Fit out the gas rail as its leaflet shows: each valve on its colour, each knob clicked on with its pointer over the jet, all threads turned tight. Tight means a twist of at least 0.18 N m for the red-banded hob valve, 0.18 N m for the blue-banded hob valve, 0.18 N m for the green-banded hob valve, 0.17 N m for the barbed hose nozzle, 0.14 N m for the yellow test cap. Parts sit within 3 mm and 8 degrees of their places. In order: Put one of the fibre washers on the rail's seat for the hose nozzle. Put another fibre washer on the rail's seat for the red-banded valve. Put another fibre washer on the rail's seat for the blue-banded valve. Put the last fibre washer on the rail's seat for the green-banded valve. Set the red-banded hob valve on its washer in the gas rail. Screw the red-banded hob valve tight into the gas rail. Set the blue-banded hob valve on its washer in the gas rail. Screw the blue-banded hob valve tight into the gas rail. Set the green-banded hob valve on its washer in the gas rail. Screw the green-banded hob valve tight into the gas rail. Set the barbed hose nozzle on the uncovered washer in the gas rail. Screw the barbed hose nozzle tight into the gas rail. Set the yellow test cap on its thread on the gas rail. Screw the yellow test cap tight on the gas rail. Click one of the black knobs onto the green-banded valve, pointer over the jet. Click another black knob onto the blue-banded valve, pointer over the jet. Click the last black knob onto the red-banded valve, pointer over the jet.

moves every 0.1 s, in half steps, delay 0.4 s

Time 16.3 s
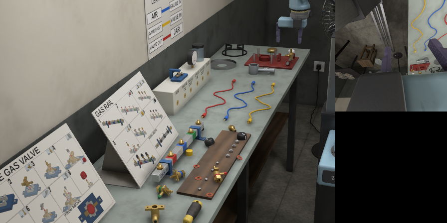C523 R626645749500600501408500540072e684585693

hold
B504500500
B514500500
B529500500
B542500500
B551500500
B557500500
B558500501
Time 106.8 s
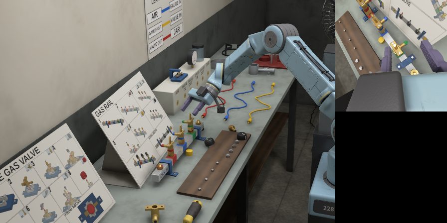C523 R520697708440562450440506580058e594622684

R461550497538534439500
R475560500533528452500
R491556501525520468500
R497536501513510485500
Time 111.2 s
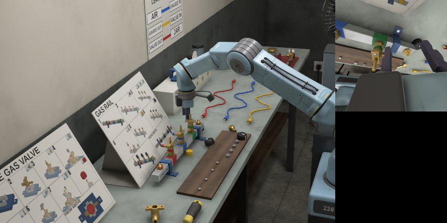C523 R516710717500600500485500599058e561628656

R479500449
R458502461
R447500482
R444500504
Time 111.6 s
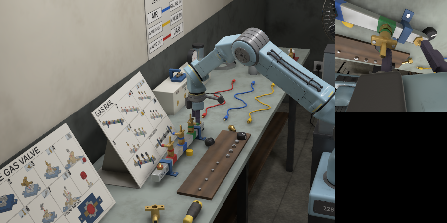C523 R524710710500600501485499599058e564618652

R451500526
R469502547
R492502556
R515502556
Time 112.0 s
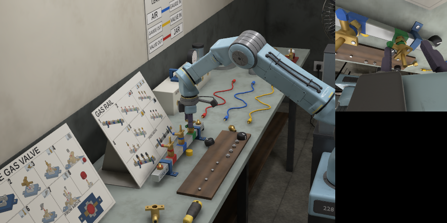C523 R515710704500600501485499599058e561619647

R534500543
R549500523
R554500501e517464493
R551500479e514456477
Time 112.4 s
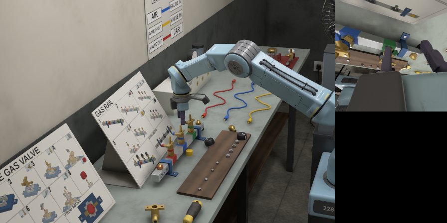C523 R510710713501600501485500599058e558628653

R535500459
R516500446
R493500445
R470500452
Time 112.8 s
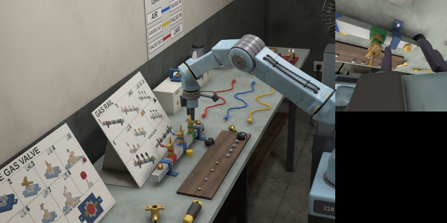C523 R520710717500600500486500599058e562625656

R456500468
R446502492
R450502511
R464500519
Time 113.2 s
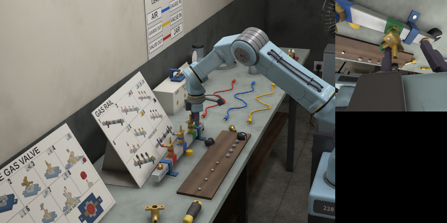C523 R522710706500600501486499599058e563617649

R481500519
R492500510
hold
hold
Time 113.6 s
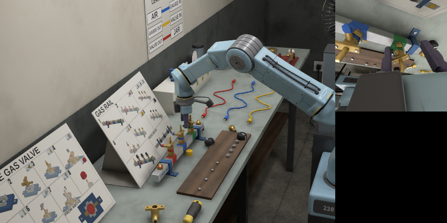C523 R512710705500600501485499599058e559622647

hold
R501492498
R506482494500500500495
R525462483500504500500
R538452475500506500500
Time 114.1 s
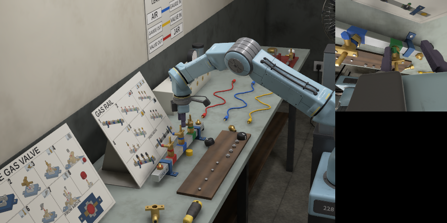C523 R510710707500600501485499599058e558625649

R535484482500506500500
R523524495
R509534505
R502518507
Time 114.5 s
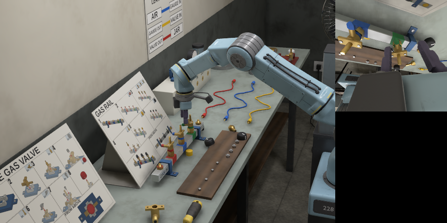C523 R513705704500600501487499599053e560621647

hold
hold
R500500500
R500500500500500500460
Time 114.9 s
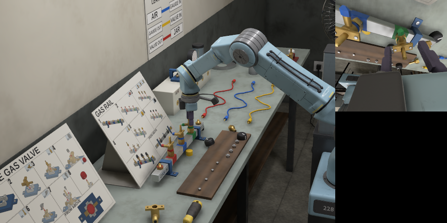C523 R518707703500600501489499599053e562617646

R500500500500500500460
R500500500500500500460
R500500500500500500460
hold
hold
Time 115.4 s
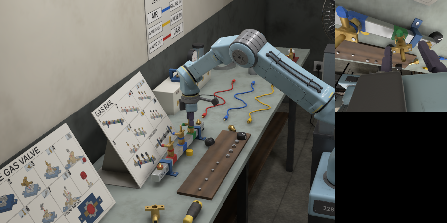C523 R517708704500600501489499599051e561618646

hold
hold
R499500497500510500500
R496500499500522500500
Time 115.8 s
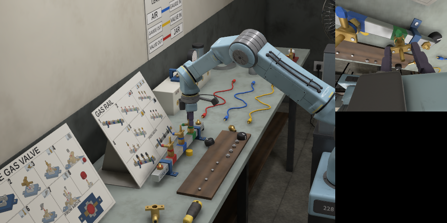C523 R517708704500600501489499599039e561618646

R494500500498534499500
R492500499498544499500
R492500499499548502500
R491500501499546502500
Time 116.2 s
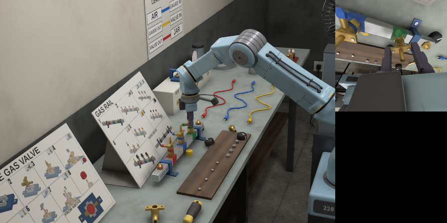C523 R517708704500600501492499600039e561618646

R494500500498536499500
R496500501498528499500
hold
R498500499
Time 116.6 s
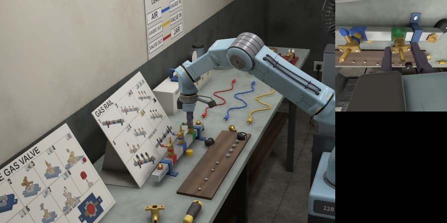C523 R516708704500600501522499598039e559620644

R498500499499504502500
hold
hold
R498500499499502502511
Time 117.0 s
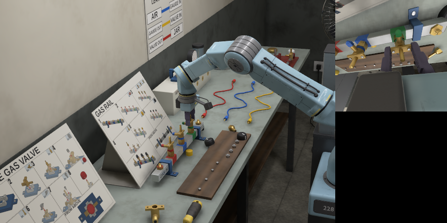C523 R515708705501600501541499591039e557622643

hold
R500500500
hold
hold
R499494497
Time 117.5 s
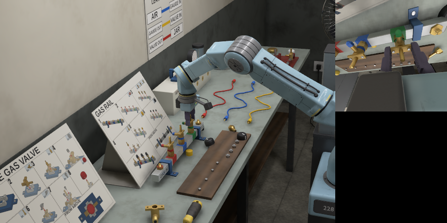C523 R515708704500600501541499591045e557622643

R501486496501498498500
R518472498507482498500
R537462502515460501480
R559470507522440499500
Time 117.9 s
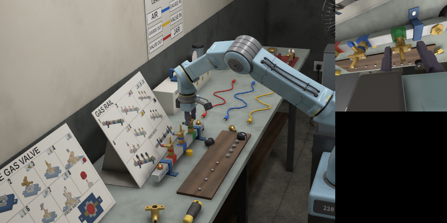C523 R515708704500600500542500591050e557622643

R572490512529428495473e540440475
R576504513531422489500
R573506514533422484500
R568510519534424480500
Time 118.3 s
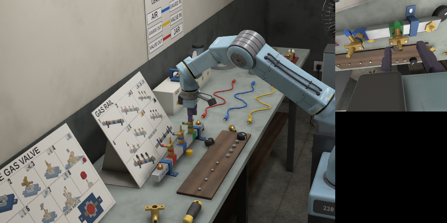C523 R520702704499600508523493597045e563612640

R564514517533424477500
R564514517532426473500
R563516519534428467500
R563522521536430463500
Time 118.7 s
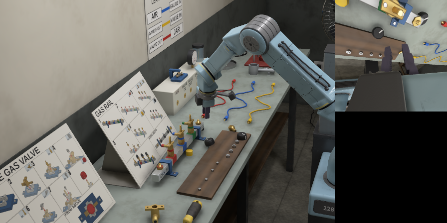C523 R534702707498596527472474592022e569604637

R562528523534432461500
R560536529536436457500
R554542533536440457500
R533544532527454463500e424592487
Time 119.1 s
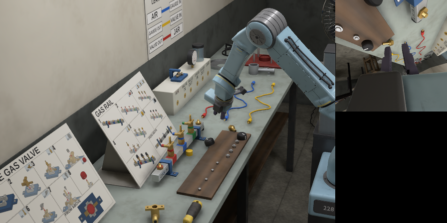C523 R548705711495588548423466554022e573600635

R519540532519472475500
R504528525510486489500
R499516515503496497500
R500506506
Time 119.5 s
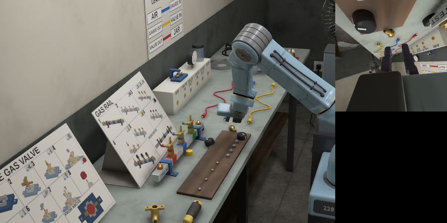C523 R561713716492575566401488503022e559612630

hold
hold
hold
R500506506492494497500
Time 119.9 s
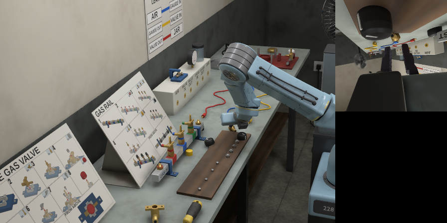C523 R564719722492570571401500488022e551624631

R501512511482486496500
R502518518478482497500
R497522520480482497500
R494520517486490497500
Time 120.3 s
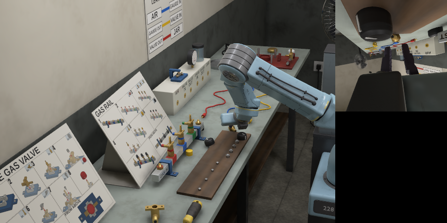C523 R563720722492570571401500488022e551624631

R494514511
R494510504
R497506503500500500478
R499502504
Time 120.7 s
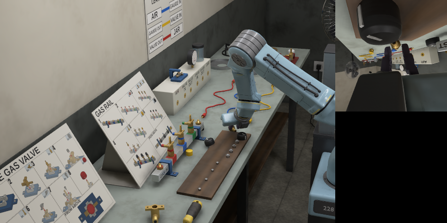C523 R563724726486580558403500476022e561618645

R497502501
hold
hold
hold
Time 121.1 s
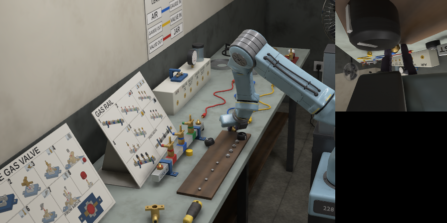C523 R562726727486581557403500476011e562619648

hold
hold
R500494500
R497482497
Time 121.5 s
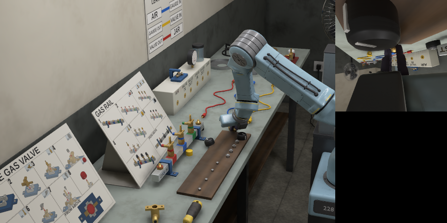C523 R562726727486581557403500476010e562619648

R490456486492500499500
R478436471484500499500
R472438465482502498500
R466456463482502498500
R464466463482500498500
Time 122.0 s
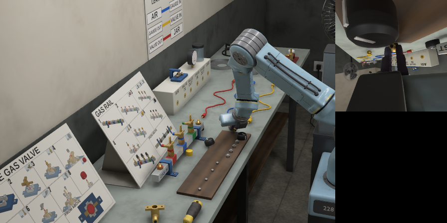C523 R562724727486581557403500476010e563617648

R467466461484500499500
R461468453480502497500
R451468445474502495500
R446464440470502494500
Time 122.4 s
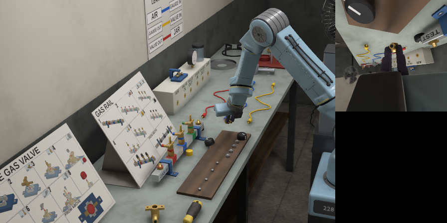C523 R556713720488587547403499477010e580601651

R436462426464502494500
R424460411456502494500
R418462405452504492500
R415464402450504492500
